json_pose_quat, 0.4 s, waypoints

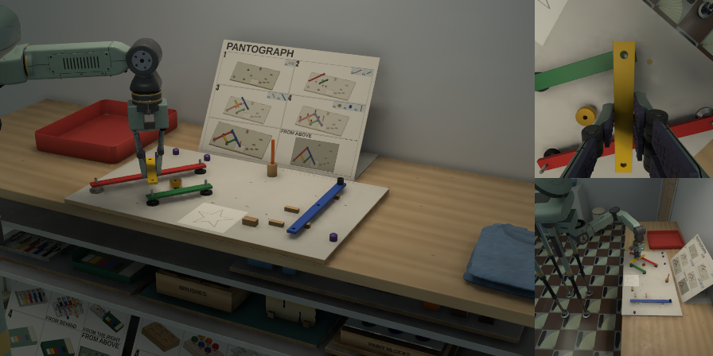R 674 -109 78, -1 -1 -100, -53 85 0, 19. Base. Camera -768 -976 753, 85 35 -39, 38 -92 0
{"arm": {"position": [0.674, -0.109, 0.078], "rotation": [0.007, 0.278, -0.961, 0.004], "gripper": 0.019}, "base": [0.000, 0.000, 0.000]}

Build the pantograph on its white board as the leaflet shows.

{"arm": {"position": [0.674, -0.107, 0.067], "rotation": [0.008, 0.283, -0.959, 0.004], "gripper": 0.010}}
